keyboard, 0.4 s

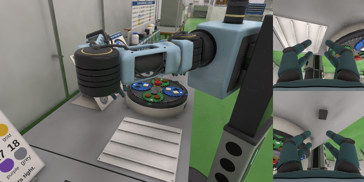R 283 419 1044, 11 94 -33, 95 0 33, 38, tips 19 -27 131, 19 27 131, -19 27 131, -19 -27 131. L -60 347 641, 34 94 -4, 12 0 99, 34, tips 19 25 131, 19 -25 131, -19 -25 131, -19 25 131. Base. Camera 503, 1 47 88, 100 -3 0

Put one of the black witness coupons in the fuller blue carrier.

R> d3 f24 w10 e2 x1 L> x1
